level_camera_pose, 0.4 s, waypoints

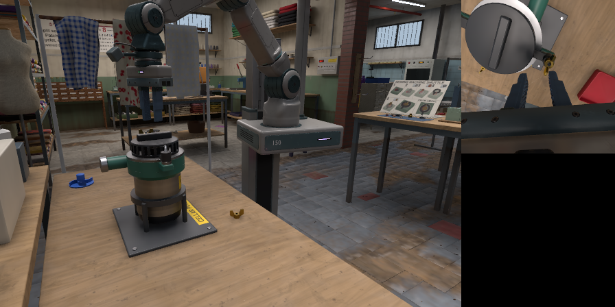R -198 98 720, 0 100 0, -85 0 53, 30. Base. Camera 355, 0 27 96, 100 1 0
R450525430500600500415500553030 B500500500

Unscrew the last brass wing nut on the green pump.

R445527431500600500418500557030
